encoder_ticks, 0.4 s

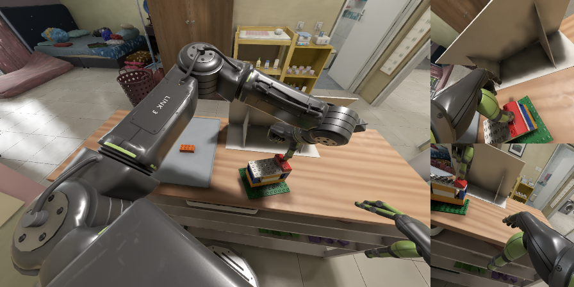R joints -13 57 12 132 -110 53 -166, 391 -242 72, 15 39 -91, 91 31 29, 96, tips 15 -12 123, 21 106 124, 4 106 125, -13 107 122, -28 104 102. L joints 107 9 -105 96 74 -101 125, 493 37 132, 2 5 -100, -74 -67 -5, 51, tips 14 -2 124, 14 -91 125, 6 -43 74, -10 -40 66, -21 -40 59. Torso joints 341. Base. Head 33 47. Camera 88 42 509, 57 38 -73, 55 -84 0
1901,2699,2187,3553,796,2648,160,96,15,-12,123,21,106,124,4,106,125,-13,107,122,-28,104,102,3267,2152,848,3136,2895,904,3474,51,14,-2,124,14,-91,125,6,-43,74,-10,-40,66,-21,-40,59,341,0,0,2048,2427,2582

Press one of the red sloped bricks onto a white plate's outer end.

1904,2699,2184,3551,796,2649,160,96,15,-12,123,21,106,124,4,106,125,-13,107,122,-28,104,102,3248,2150,837,3137,2885,914,3477,50,15,-2,124,15,-92,125,6,-43,74,-10,-40,66,-21,-39,60,340,0,0,2048,2427,2582
